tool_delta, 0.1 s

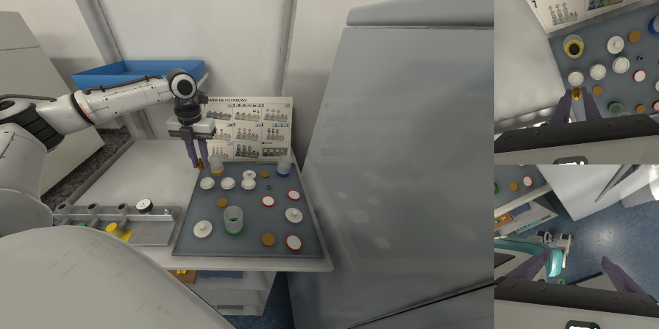R 255 196 -135, 0 100 0, 85 0 -52, 128. L -160 368 439, 0 100 1, 99 0 -16, 26. Base. Head 31 40. Camera 1375, 0 64 77, 100 0 0

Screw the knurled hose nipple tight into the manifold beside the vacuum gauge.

R500500500500500500500 L457475512500499482474 B500500500
